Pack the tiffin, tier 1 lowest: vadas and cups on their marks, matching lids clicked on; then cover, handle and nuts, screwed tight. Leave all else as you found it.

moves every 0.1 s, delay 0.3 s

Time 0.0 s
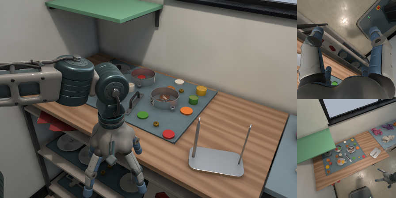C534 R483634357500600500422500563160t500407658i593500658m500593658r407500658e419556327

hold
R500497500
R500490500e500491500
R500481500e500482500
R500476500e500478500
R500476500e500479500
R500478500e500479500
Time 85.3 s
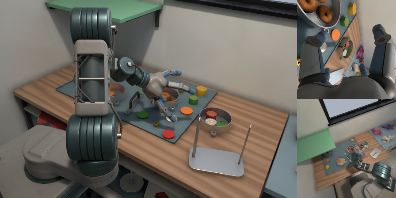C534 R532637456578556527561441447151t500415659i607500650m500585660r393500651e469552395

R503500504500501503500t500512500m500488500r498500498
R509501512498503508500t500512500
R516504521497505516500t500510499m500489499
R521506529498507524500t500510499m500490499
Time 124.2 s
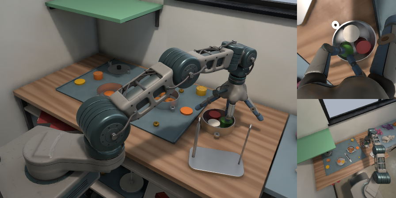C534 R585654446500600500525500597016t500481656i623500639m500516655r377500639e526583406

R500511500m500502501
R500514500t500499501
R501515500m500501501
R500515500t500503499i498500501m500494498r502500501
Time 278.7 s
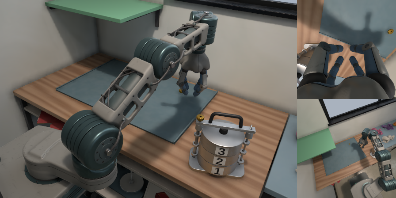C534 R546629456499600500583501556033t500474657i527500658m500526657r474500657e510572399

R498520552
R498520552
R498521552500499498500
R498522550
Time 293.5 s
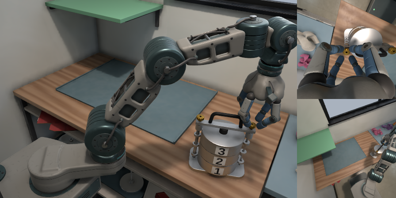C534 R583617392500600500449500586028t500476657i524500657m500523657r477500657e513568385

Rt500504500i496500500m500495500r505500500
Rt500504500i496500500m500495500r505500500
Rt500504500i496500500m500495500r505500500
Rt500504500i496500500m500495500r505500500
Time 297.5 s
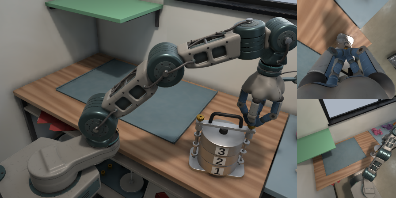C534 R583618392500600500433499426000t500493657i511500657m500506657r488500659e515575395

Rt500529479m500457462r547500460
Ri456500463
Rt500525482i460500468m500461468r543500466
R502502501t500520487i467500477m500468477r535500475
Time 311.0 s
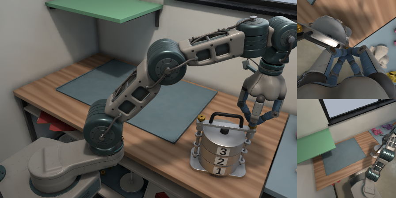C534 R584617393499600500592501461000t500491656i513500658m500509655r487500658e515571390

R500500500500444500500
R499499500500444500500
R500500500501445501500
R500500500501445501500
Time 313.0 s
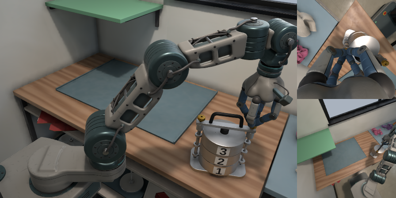C534 R584618393500600500427500569000t500492656i513500657m500509655r487500658e514568382

R499505498500557501500t500508496i483500491m500487493r519500490
R499505498500557501500t500509495i481500489m500485492r520500489
R499505498500557502500t500510495i481500489m500484491r521500488
R499505499500557502500t500511494i479500488m500483490r522500487
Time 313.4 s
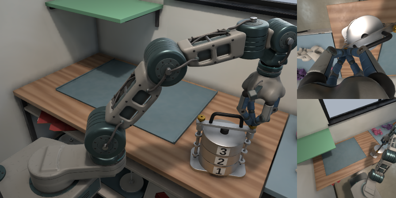C534 R584618393501600500500500600000t500493656i512500658m500508656r487500658e513568385

R499505499500557501500i478500487m500482489r523500487
R499505499500557501500t500512493i477500486m500481488r524500485
R499504499500557501500i476500485m500480487r525500484
R499504499500557501500t500513492i475500484m500479486r526500483
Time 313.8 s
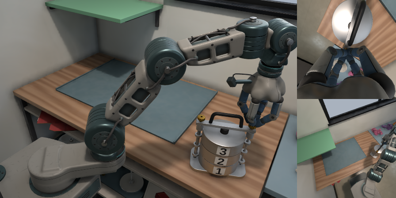C534 R584618393500600500573500568000t500493656i512500658m500508656r488500658e514569387

R499504499500557501500t500514492m500478486r527500483
R499504499500557501500t500515491i473500482m500477485r528500482
R499504499500557501500i472500482m500476484r529500481
R499504499500557501500t500516490i471500480m500475483r530500480
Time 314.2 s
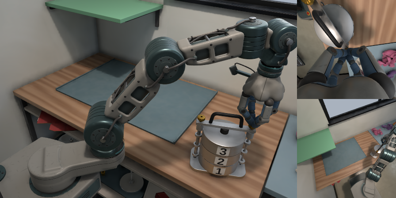C534 R584618393500600500600500493000t500493656i512500658m500507656r488500658e513569389

R499504499500557501500t500517489i470500479m500474482r531500479
R499504498500557501500i469500478m500473481r532500478
R499504498499557501500t500518488i468500477m500472480r533500477e500506506
R499504498499557501500t500519488i467500476m500472479r534500476e500506505
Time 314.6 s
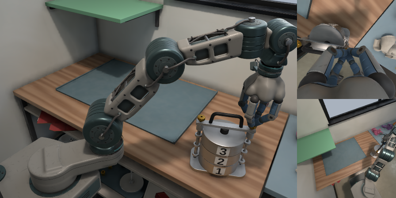C534 R584618393500600500570500429000t500493656i512500658m500507656r489500658e514570391

R499504499500556501500t500519487i466500475m500471478r535500475
R498504499500556501500t500520487i465500474m500470477r536500474
R498504499500557501500t500521486i464500473m500469476r536500473
R498504499500557501500i463500472m500468475r537500471
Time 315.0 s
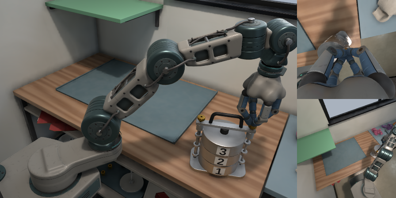C534 R584618393500600500496500400000t500493656i512500658m500507656r489500658e514572393

R498504499499556501500t500522485i463500471m500467474r538500470
R498504499499541501500t500522484i462500470m500467473r539500469
R498504499500519501500t500520487i465500474m500470477r535500474
Rt500514491i473500482m500478484r527500481
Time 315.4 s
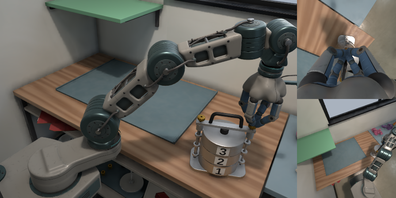C534 R584618393500600500425501434000t500493655i512500658m500507656r489500658e515573395

Rt500508495i482500489m500486491r519500489
Rt500502499i491500495m500495497r509500495
R498501500t500499500i496500497m500500499r504500497
R499496500t500501499i494500496m500497498r507500496
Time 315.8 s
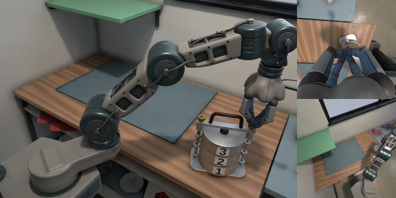C534 R584618393501600500403501475000t500493655i512500658m500507656r489500658e515574395

R500495500500484500500t500513492i476500485m500480487r525500484
R500497500500462500500t500523484i462500471m500466473r539500470
R500499500500449500500t500526481i459500465m500463468r543500464
R500500500500446500500t500525482
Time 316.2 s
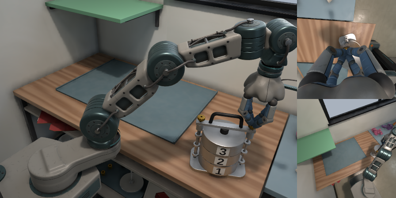C534 R584618392500600500403500475000t500491656i513500658m500509656r487500658e515574395

R500500500500445500500i460500466
R500500500500445500500i459500466m500463469
R500500500500445500500
R499500500500445500500t500522485i464500471m500467473r537500470e500498500
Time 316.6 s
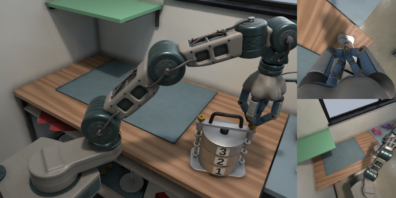C534 R584617392500600500439500421000t500493655i511500657m500507655r489500657e515573393

R499499500501445501500t500516489i471500479m500474481r530500478
R500500500500445501500t500511494i479500486m500482488r522500486
R501500499500445500500t500505497i488500492m500491494r514500492
R500500500501445500500t500499501i497500498m500500499r504500498
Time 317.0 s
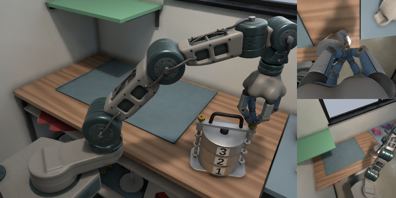C534 R584617392500600500516500401000t500493655i511500657m500507655r489500657e514571392

R500500501501445500500t500499500i497500498m500500499r504500497
R500500500500445500500t500499500r504500497
R500500500500445500500i496500498
R500500500500445500500m500499500r505500498
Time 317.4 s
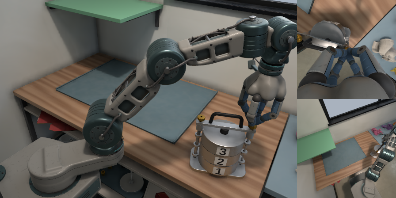C534 R584617393500600500583500444000t500492655i513500657m500508655r488500658e514570391

R500500500500445500500
R499500500500445500500
R499500500500445500500
R500500500500445500500r506500497
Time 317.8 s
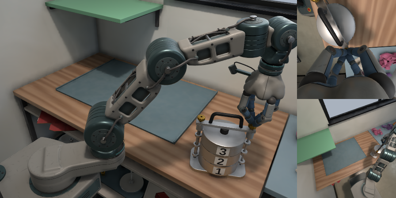C534 R584617393500600500598500522000t500491656i514500657m500509655r487500658e514569388

R500500500500445501500t500501500i495500498
R500500500500445501500m500498499
R500500500501445500500
R500500500501445500500
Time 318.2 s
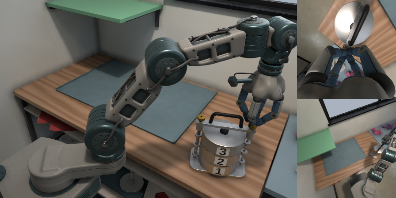C534 R584617393500600500560500580000t500491656i514500658m500509656r487500658e514568386

R500500500500445500500
R500500500500445500500
R500500500500445500500
R500500500500446500500
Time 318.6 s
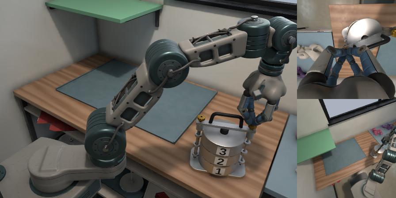C534 R584617393499600500473500596000t500491656i514500658m500509656r487500658e514569383

R500503500500462500500
R500508500501484500500
R500508500501512500500
R500505500500538500500t500502499i492500496m500496498r508500496
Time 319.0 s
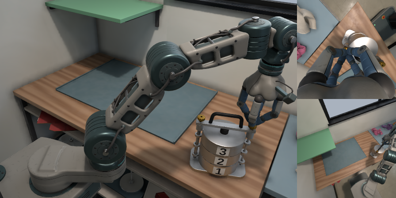C534 R584617392499600499412500547000t500491656i514500658m500509656r487500658e515569381

R500505500499553501500t500513492i476500485m500480487r525500485
R500504500499556501500t500523485i462500471m500466474r538500471
R500504499500557501500t500526482i459500466m500463469r542500465
R499504499500557500500r542500465
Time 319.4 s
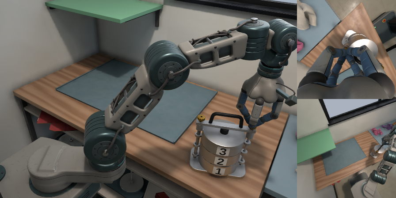C534 R584619393500600500417500555000t500491656i513500658m500509655r487500658e514568382

R499504499499557501500
R499504499499557501500i459500466r543500465
R499504499500557501500i458500466m500464470
R498504499500557501500
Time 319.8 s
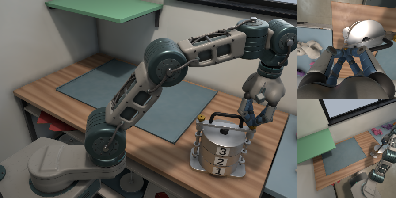C534 R584619393501600500483500599000t500494655i512500657m500507654r488500657e513568384

R498504499500557501500t500521485i463500470m500468474r539500469
R498504499500557502500t500516489i470500478m500475481r532500477
R498504499500557502500t500510494i478500486m500483488r524500485
R498504500500557501500t500504498i486500492m500492495r515500492
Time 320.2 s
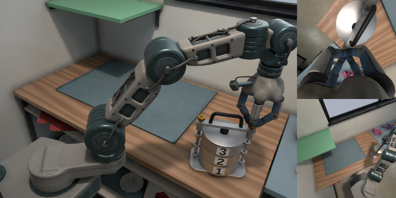C534 R584619393501600500560499580000t500493655i512500657m500506655r488500658e513568387

R498504500500557501500t500498501i496500498m500501500r506500498
R498504500500556501500i497500498m500501500r505500498
R499504500500556501500t500506497i486500492m500490494r516500492
R499504500500557501500t500517489i469500479m500473481r531500478
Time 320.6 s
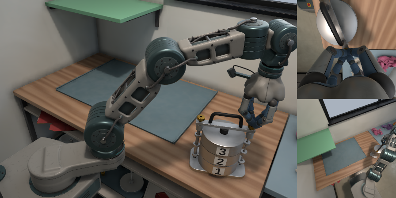C534 R584619392500600500599500510000t500492655i512500657m500507655r488500657e514569389

R500504501500557500500t500525481i458500465m500462468r542500464
R500504501500557500500t500525482
R500504500500557500500m500464469
R500504500500557501500
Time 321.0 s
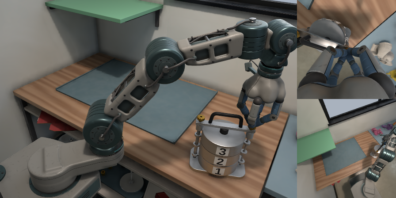C534 R584619392500600500576500435000t500492655i512500657m500508655r489500657e514570391

R500504500500556501500r542500464
R500504500500556500500
R500504500500557500500t500523483i459500466m500465470r541500465
R500504500500557500500t500518488i466500475m500472478r535500474
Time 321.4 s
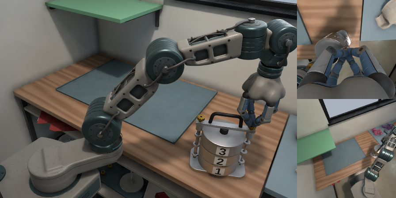C534 R584619392500600500504500400000t500493654i512500657m500507654r489500657e514571392

R500504500499557501500t500512492i473500482m500480485r527500481
R499504500499556501500t500506496i482500489m500488492r519500489
R499504500500541500500t500501500i491500495m500497498r509500495
R499503500500519500500t500498501i496500498m500502500r504500498
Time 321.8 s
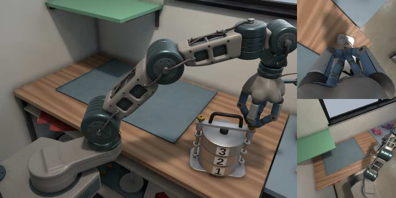C534 R584619392500600500437500422000t500493654i512500657m500507654r489500657e514572394

Rt500498501m500501500
Rt500501500i494500497m500498499r506500497
Rt500510494i480500488m500483490r520500488
R500495501t500506496i485500491m500488493r516500491
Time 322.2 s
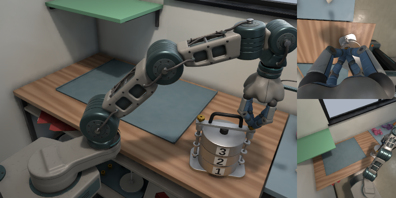C534 R584619392500600500403500476000t500492655i512500657m500508655r488500657e514573395

R500484501t500494500i498500497m500502499r501500497
R499477501500499500500t500483502i512500500m500516502r488500500
R497478500500496500500t500482503i514500501m500518503r485500501
R493486501500489500500
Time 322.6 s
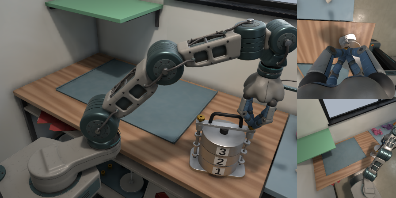C534 R584618392500600500403500478000t500492655i512500657m500508655r488500657e515573394

R488493502500482501500
R483496504500476500500t500499500m500502500r498500500
R480498504500472500500t500501500
R477498505500468500500
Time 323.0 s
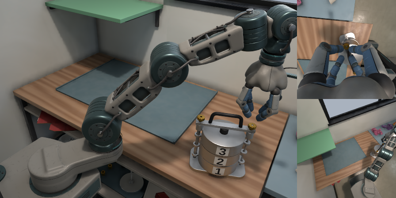C534 R582610393500600500405500470031t500474657i524500657m500524657r476500658e516573393

R476498505500466500500
R476499505500466500500
R476499505500466500500
R476499505500466501500
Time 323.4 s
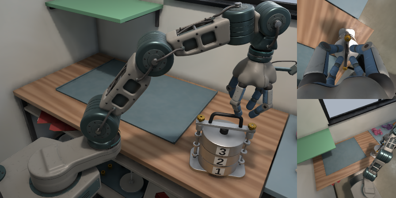C534 R574609395500600500424500435033t500474657i526500658m500526657r474500658e506566396

R476499505500466501500e476492506
R476500505500466500500
R476500506500466500500
R477501504500468500500
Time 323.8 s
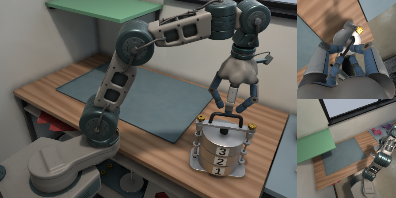C534 R564608397500600500466500406033t500474657i526500658m500526657r474500658e494560398

R479503503500469501500
R481506503500472501500
R484510502500476501500
R488514500500482500500
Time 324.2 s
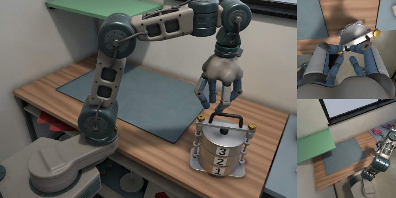C534 R554608400501600500515500401033t500474657i526500658m500526657r474500658e483557400

R492518500500488500500
R496514500500494501500
R498506500
hold
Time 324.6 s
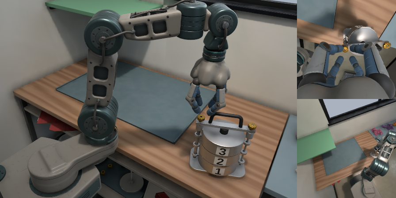C534 R547613401500600500549500413033t500474657i526500658m500526657r474500658e475556400

R500500500
hold
hold
hold
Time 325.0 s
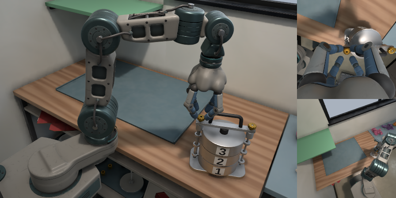C534 R546616401499600500553501415033t500474657i526500658m500526657r474500658e474556400

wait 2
Re499504501
hold
R500499500e500508500
Re501509499
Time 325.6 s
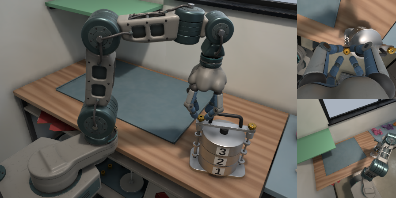C534 R546616401499600500553501415033t500474657i526500658m500526657r474500658e474556400

Re501509496
Re501507490
R500500500500499500500e501508490
Re501511494
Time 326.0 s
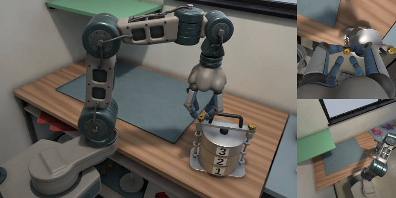C534 R546616401499600500553500415033t500474657i526500658m500526657r474500658e474559401

Re501511498
Re501508500
Re501508500
Re501508500
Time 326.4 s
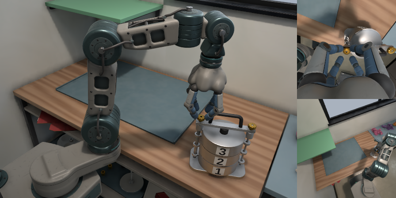C534 R546616401500600500554500416033t500474657i526500658m500526657r474500658e475562397

hold
Re501506500
hold
R500501500
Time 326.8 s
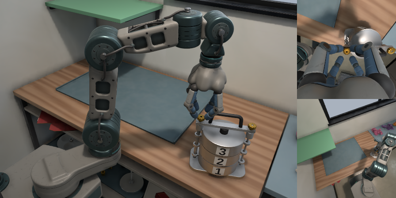C534 R546616401499600500554500416033t500474657i526500658m500526657r474500658e476565397

hold
hold
hold
R499500499t500505500i494500500m500496500r506500500
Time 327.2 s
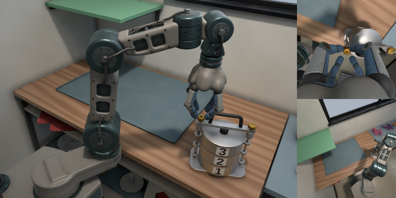C534 R546616401499600500554500416033t500474657i526500658m500526657r474500658e476567397

R499499499500497499500
R499499499500479499500t500505500i494500500m500496500r506500500
R499500499500458500500t500505500i494500500m500496500r506500500
R500500499500448500500t500505500i494500500m500496500r506500500
R500500500500447500500t500505500i494500500m500496501r506500500
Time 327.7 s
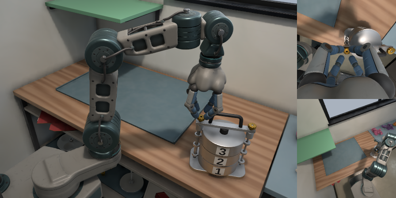C534 R546616401500600500558500419026t500478657i522500658m500523657r478500658e475567397

R500500501500447500500t500505500i494500499m500496500r506500499
R500500500500447500500t500505500i494500500m500495500r506500500
R500500500500447500500t500505500i495500500m500495500r506500500
R500500500500447500500t500505500i495500500m500495500r505500500
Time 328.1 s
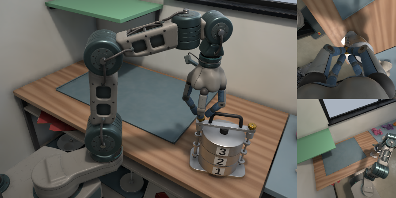C534 R545616401500600500598500480015t500484657i515500658m500519658r485500658e475567394

R500500500499447500500t500506499i494500499m500495500r506500499
R500501500499450500500t500506499m500494500
R500505500500469501500i495500499m500494500
R500509500500492501500t500506498m500492498
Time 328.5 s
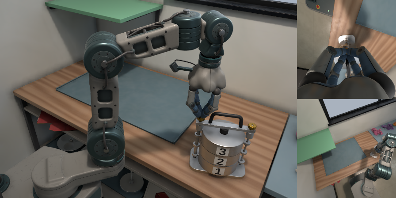C534 R546616401501600500583499555007t500488659i511500659m500514658r489500659e476567389

R500507500500519500500t500507496i491500496m500493496r509500496
R500507501500540500500t500508496i490500495m500492495r509500496
R500507501501550501500t500507496r508500496
R500507501501553501500i491500495
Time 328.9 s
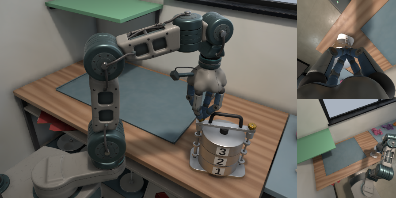C534 R546617400501600500561500579005t500489660i511500660m500512660r490500659e476566387

R500507500500553501500
R500507500500553501500t500506497
R500507500500553501500r507500497
R500506500500553501500
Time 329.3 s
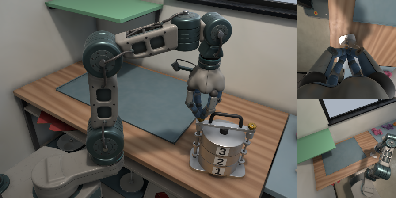C534 R546617400501600500598499521004t500489659i511500660m500513659r491500658e475567391

R500506500500552501500
R500506500500552501500t500505497r506500497
R500506500500553501500
R499506500500553500500
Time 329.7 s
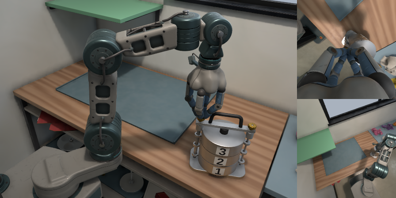C534 R546617401501600500585499448005t500489659i511500660m500513659r491500658e475567395

R499506499500553500500t500505497
R499506499500553500500r505500497
R499506499500553501500t500504497
R499506499500553501500
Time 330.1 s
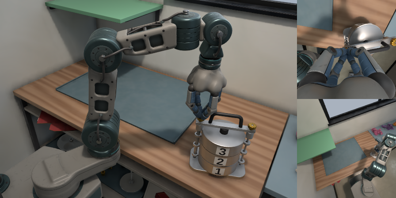C534 R546617401501600500527500404005t500489659i512500660m500513659r491500658e475567398

R499506499500552501500m500493496
R498505499500552501500t500504498
R498505500500553501500
R498505500500550501500r505500498
